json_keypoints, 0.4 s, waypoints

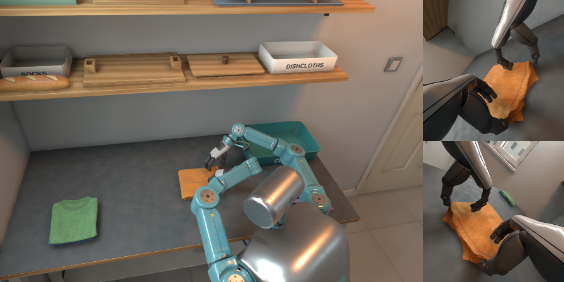R 658 -184 846, 2 10 -99, 22 97 11, 50, tips 15 14 124, 21 80 125, 4 79 125. L 550 -113 845, 9 6 -99, -85 -51 -11, 50, tips 15 -14 124, 21 -79 125, 4 -79 125. Base. Camera -94 647 1950, 53 -55 -64, -68 -73 7
{"right": {"points": [655.6, -196.6, 965.3, 650.2, -218.2, 842.3, 665.9, -149.9, 849.7], "thumb": [15.0, 13.8, 124.3], "index": [21.1, 79.5, 125.4], "middle": [4.5, 78.9, 125.4]}, "left": {"points": [539.6, -120.3, 964.7, 520.2, -131.2, 841.7, 579.9, -95.1, 849.1], "thumb": [14.9, -14.0, 124.5], "index": [21.0, -79.1, 125.4], "middle": [4.2, -79.1, 125.1]}, "base": [0.0, 0.0, 0.000]}

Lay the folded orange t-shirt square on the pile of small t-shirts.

{"right": {"points": [655.7, -194.8, 942.6, 648.8, -217.9, 819.9, 667.7, -150.3, 826.4], "thumb": [15.1, 13.9, 124.3], "index": [21.1, 79.4, 125.4], "middle": [4.1, 78.9, 124.9]}, "left": {"points": [540.8, -118.6, 942.3, 520.1, -132.1, 819.7, 578.5, -93.4, 825.7], "thumb": [15.1, -13.7, 123.8], "index": [20.9, -79.7, 124.9], "middle": [4.1, -79.1, 125.1]}, "base": [0.1, 0.1, 0.000]}
